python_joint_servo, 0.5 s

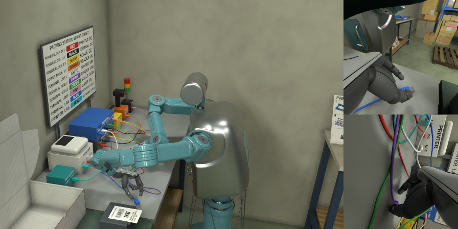R joints 115 -14 -107 103 54 -115 73, 474 19 13, 28 -71 -64, 93 37 0, 17, tips 15 25 124, 15 70 125, 7 43 74. L joints 134 55 -138 94 -50 115 87, 361 418 42, -48 52 -71, 74 68 0, 17, tips 15 -24 125, 15 -69 125, 7 -43 74. Torso joints 140. Base. Camera -2 1637 974, 16 -90 -40, -98 -19 4
right.servo_j([2.000, -0.246, -1.870, 1.789, 0.951, -2.013, 1.282])
right.gripper.move(0.017)
right.move_thumb(0.015, 0.025, 0.124)
right.move_index(0.015, 0.070, 0.125)
right.move_middle(0.007, 0.043, 0.074)
left.servo_j([2.341, 0.968, -2.405, 1.641, -0.872, 2.002, 1.522])
left.gripper.move(0.017)
left.move_thumb(0.015, -0.024, 0.125)
left.move_index(0.015, -0.069, 0.125)
left.move_middle(0.007, -0.043, 0.074)
torso.move(0.140)
base.move(0.000, 0.000, 0.000)

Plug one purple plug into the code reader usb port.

right.servo_j([2.035, -0.169, -1.843, 1.892, 0.912, -1.984, 1.219])
right.gripper.move(0.015)
right.move_index(0.015, 0.069, 0.125)
left.servo_j([2.337, 0.966, -2.405, 1.639, -0.872, 1.999, 1.521])
torso.move(0.141)
